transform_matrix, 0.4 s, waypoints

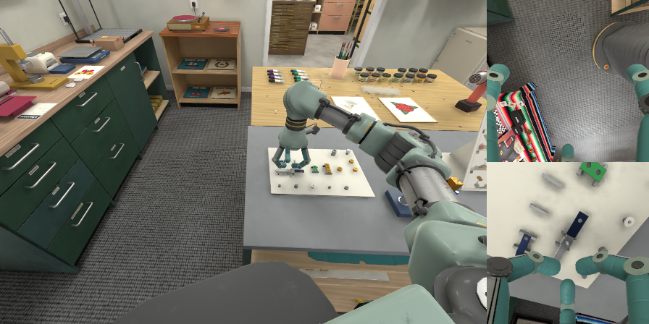R 521 -323 55, -12 4 -99, -93 35 12, 21, tips 0 -18 133, 16 9 132, -16 9 132. L 337 445 397, 0 0 -100, 0 -100 0, 142, tips 0 82 147, 71 -41 147, -71 -41 147. Base. Head -18 45. Camera 103 -24 566, 67 -22 -71, -31 -95 0
right matrix: -0.349 -0.929 -0.118 0.521 -0.937 0.347 0.040 -0.323 0.004 0.124 -0.992 0.055; gripper: 0.021; thumb: 0.000 -0.018 0.133; index: 0.016 0.009 0.132; middle: -0.016 0.009 0.132
left matrix: 1.000 0.001 -0.002 0.337 0.001 -1.000 -0.001 0.445 -0.002 0.001 -1.000 0.397; gripper: 0.142; thumb: 0.000 0.082 0.147; index: 0.071 -0.041 0.147; middle: -0.071 -0.041 0.147
base: 0.000 0.000 0.000
head: -0.316 0.786

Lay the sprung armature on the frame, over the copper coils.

right matrix: -0.346 -0.931 -0.116 0.524 -0.938 0.344 0.040 -0.320 0.003 0.123 -0.992 0.017; thumb: 0.000 -0.017 0.133; index: 0.015 0.009 0.132
left matrix: 1.000 0.001 -0.001 0.336 0.001 -1.000 -0.001 0.444 -0.001 0.001 -1.000 0.397
head: -0.314 0.786
